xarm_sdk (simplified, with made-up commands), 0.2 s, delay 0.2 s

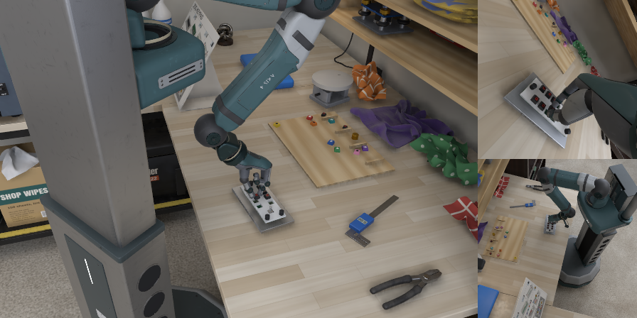R 251 -150 49, -7 -14 -99, 89 -46 0, 1, tips 16 35 124, 16 58 126, 6 45 63. Base. Camera -430 -616 761, 64 49 -59, 62 -79 2
arm.set_servo_cartesian([251.4, -150.2, 49.1, -179.9, 9.1, 62.4])
arm.set_gripper_position(7)
arm.move_thumb(15.6, 35.5, 124.3)
arm.move_index(16.0, 57.5, 125.7)
arm.move_middle(6.5, 45.0, 62.6)
base.move(0.0, 0.0, 0.0)

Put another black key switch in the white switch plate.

arm.set_servo_cartesian([248.1, -149.9, 46.5, -179.8, 9.3, 62.0])
arm.set_gripper_position(0)
arm.move_thumb(16.3, 45.2, 121.1)
arm.move_index(18.0, 46.6, 121.7)
arm.move_middle(6.4, 45.1, 62.5)
